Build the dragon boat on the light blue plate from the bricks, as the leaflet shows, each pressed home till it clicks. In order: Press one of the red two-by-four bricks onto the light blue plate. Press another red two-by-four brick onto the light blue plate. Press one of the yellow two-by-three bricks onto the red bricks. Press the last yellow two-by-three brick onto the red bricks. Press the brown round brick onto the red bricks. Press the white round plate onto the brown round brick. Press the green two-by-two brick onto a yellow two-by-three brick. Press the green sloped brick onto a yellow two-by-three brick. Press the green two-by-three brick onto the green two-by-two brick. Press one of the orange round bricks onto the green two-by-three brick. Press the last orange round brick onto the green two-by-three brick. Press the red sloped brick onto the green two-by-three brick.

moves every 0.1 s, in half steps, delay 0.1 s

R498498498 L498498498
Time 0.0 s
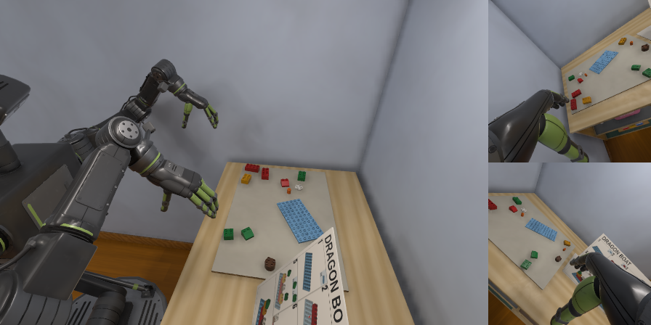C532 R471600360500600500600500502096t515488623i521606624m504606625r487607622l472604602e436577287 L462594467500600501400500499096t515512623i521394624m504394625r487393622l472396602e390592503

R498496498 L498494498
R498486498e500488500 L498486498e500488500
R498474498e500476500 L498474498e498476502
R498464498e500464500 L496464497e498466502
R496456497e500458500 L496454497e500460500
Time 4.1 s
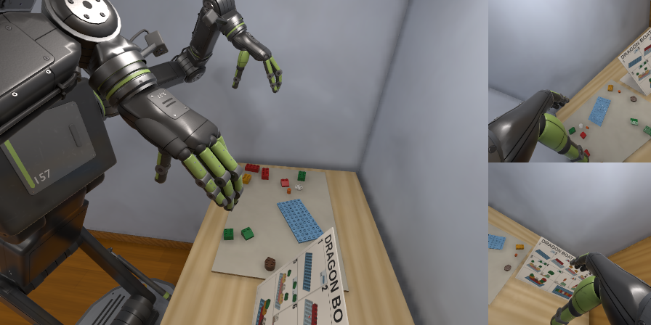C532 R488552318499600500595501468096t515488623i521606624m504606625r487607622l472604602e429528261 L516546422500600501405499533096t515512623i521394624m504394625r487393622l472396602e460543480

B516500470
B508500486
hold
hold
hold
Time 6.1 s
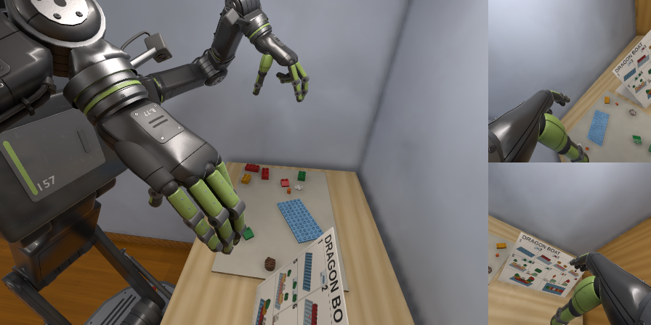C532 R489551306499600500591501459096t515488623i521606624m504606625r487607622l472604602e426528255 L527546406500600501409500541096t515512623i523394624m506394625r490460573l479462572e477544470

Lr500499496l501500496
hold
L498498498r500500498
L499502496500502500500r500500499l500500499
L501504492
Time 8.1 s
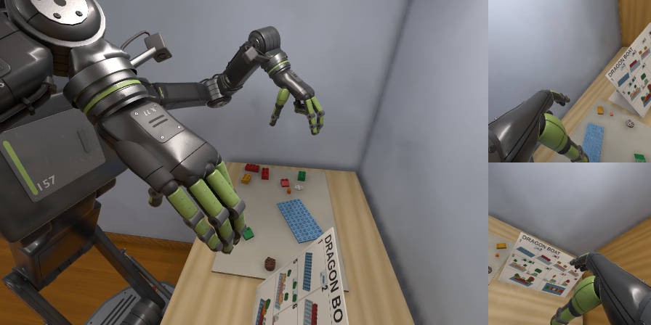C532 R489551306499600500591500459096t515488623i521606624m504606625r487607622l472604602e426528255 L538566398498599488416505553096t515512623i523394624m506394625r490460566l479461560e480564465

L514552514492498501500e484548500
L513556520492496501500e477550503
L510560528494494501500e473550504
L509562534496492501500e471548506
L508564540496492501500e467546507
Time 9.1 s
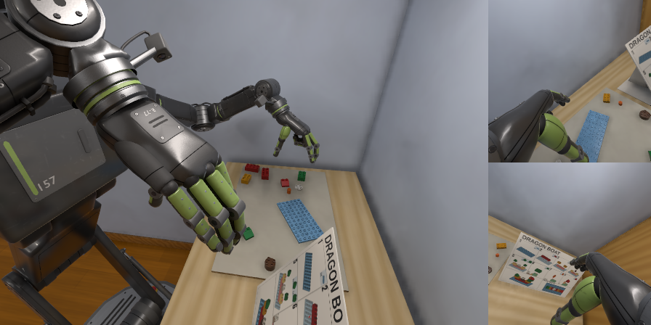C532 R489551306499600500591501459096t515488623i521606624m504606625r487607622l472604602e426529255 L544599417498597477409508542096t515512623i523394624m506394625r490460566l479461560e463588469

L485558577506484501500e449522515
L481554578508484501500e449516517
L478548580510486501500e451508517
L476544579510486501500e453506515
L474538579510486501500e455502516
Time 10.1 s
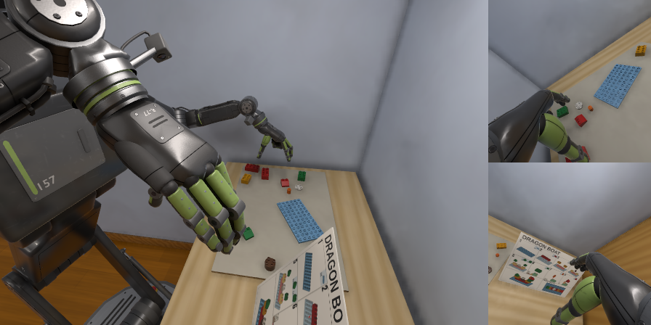C532 R489551306499600500591501459096t515488623i521606624m504606625r487607622l472604602e426529255 L533624458500600491402502518096t515512623i523394624m506394625r490460566l479461560e437594477

L477510545510492501500e476492509
L480506540508494501500e481492507
L484502530506496501500e485494506
L487502522504496501500e489496504
L490500513
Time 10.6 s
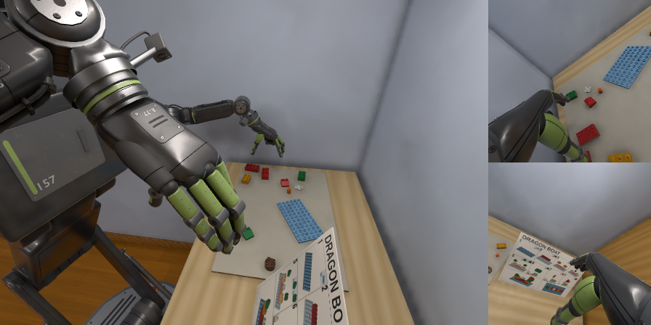C532 R489551306499600500591501459096t515488623i521606624m504606625r487607622l472604602e426529255 L528627471500600499401500512096t515512623i523394624m506394625r490460566l479461560e430592480

hold
L498496500502500500500
hold
hold
hold
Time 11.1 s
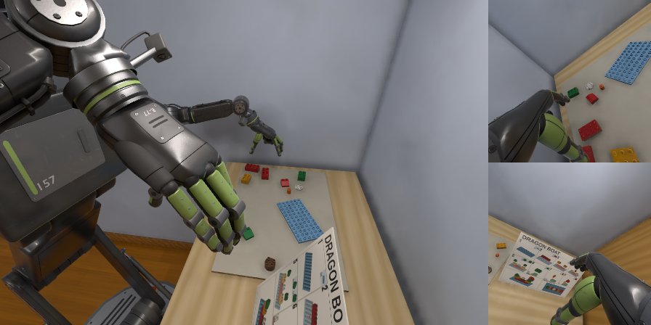C532 R489551306499600500591501459096t515488623i521606624m504606625r487607622l472604602e426529255 L527628473500600500401500511096t515512623i523394624m506394625r490460566l479461560e429592480

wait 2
L496494497
hold
L496496499
L496496499
hold
L496502499t500494501i500510501m500507500
L498518500t500488501i500515501m500512500
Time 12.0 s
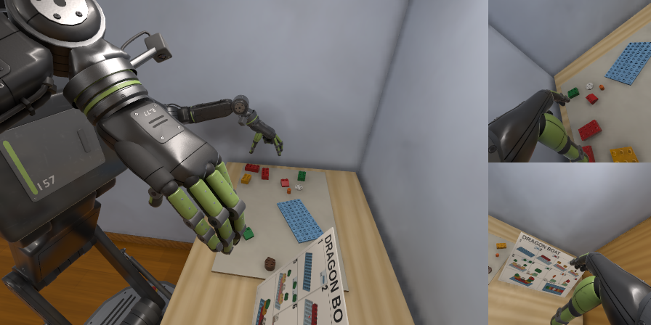C532 R489551306499600500591501459096t515488623i521606624m504606625r487607622l472604602e426529255 L527627473500600500401500511096t515512623i523394624m506394625r490460566l479461560e429592480

L498534500t500487501i501513500m500512500
L498548498t500487500i501511500m500512500
L496556497t500487500i500512500m500512500
L496548497t500487500i500512500m500512500
L498536500t500489500i500505500m500511500
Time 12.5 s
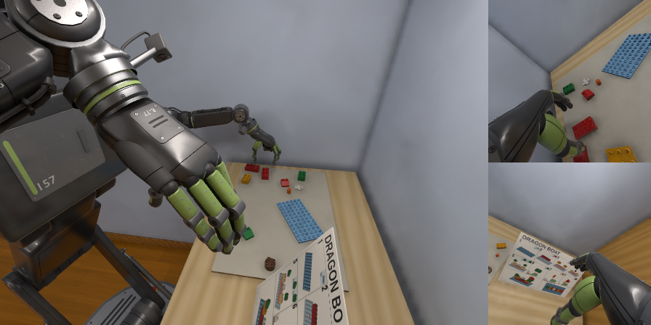C532 R489551306499600500591501459096t515488623i521606624m504606625r487607622l472604602e426529255 L527638473499600500401499511064t515493624i524416625m506412625r490460566l479461560e428595478

L498524500t500497500i500504500m500505500
L498514500t500498500i500502500m500504500
L498506500t500498500i500503500
Lt501488498i499507499m500506498r500500497l500499498
Lt500496500i500502500m500503500r500500499l500499500
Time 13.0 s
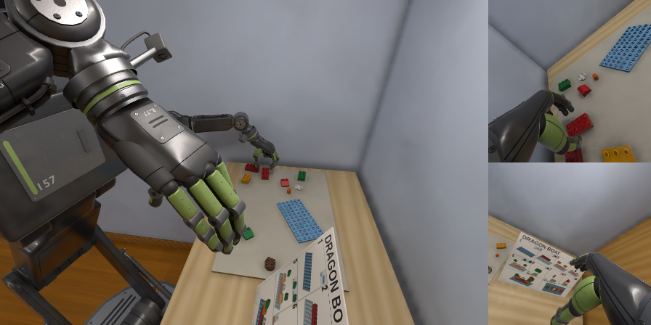C532 R489551306499600500591501459096t515488623i521606624m504606625r487607622l472604602e426529255 L527645473500600500401500511045t515484624i524424625m506423625r490460566l479461560e428597476

L496498497t500502500i500498500m500499500r500500501l500500501
hold
hold
Li500499500
hold
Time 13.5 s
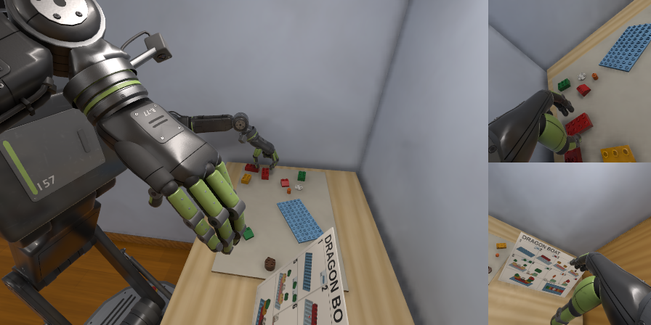C532 R489551306499600500591501459096t515488623i521606624m504606625r487607622l472604602e426529255 L527645473500600500401500511043t515482624i524424625m506424625r490460566l479461560e428598476

L500500500
L501508504
L503518508500502500500
L501526506
L500526502
L498522500
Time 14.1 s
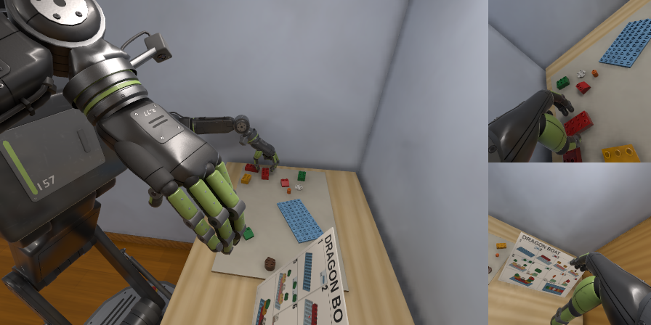C532 R489551306499600500591501459096t515488623i521606624m504606625r487607622l472604602e426529255 L528649474499600500401499512044t515482624i524424625m506424625r490460566l479461560e429598476

L498514500500500498500
L498506498
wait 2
Lt500499500i500501500
Lt500495500i500505500m500504500
hold
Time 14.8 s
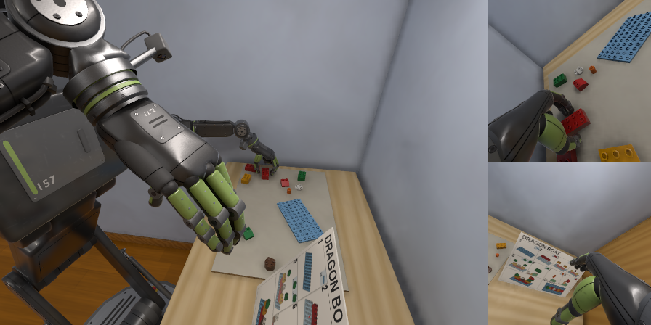C532 R489551306499600500591501459096t515488623i521606624m504606625r487607622l472604602e426529255 L528653474500600500401500512043t515482624i524424625m506424625r490460566l479461560e429600475

Lt500496500i500505500m500504500
Lt500497500i500504500m500504500
L496498499t500497500i500504500m500504500
Lt500497500i500504500m500504500
Lt500496500i500499500m501504500
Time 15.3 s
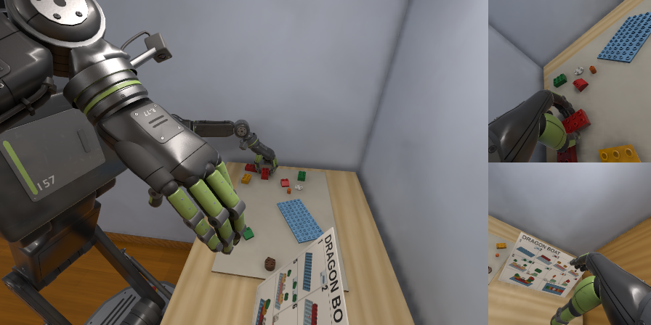C532 R489551306499600500591501459096t515488623i521606624m504606625r487607622l472604602e426529255 L528653474500600500401500512031t515476624i524431625m506430625r490460566l479461560e429600475

Lt500495499i500503499m500502499r500500499l500500499
Lt501483496i499509498m500507498r500500497l500500497
Lt502473491i498515496m499512495l501500497
L501482496t503471490i498515496m499514495r500500497
L502460488t503470489i498516495m499515494r500500497l501499498
L512454461500496500500r500500497l501500498
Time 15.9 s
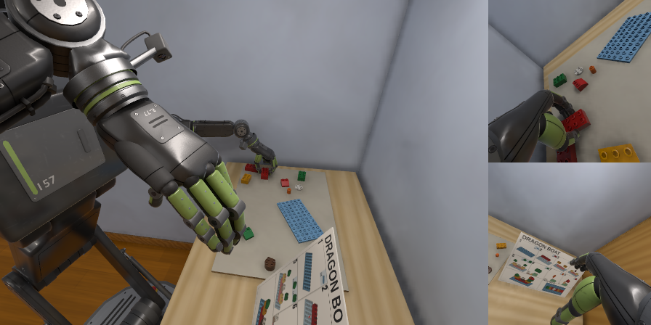C532 R489551306499600500591501459096t515488623i521606624m504606625r487607622l472604602e426529255 L528652474500600500401500512026t515474624i524433625m506432625r490460563l479461557e429600475

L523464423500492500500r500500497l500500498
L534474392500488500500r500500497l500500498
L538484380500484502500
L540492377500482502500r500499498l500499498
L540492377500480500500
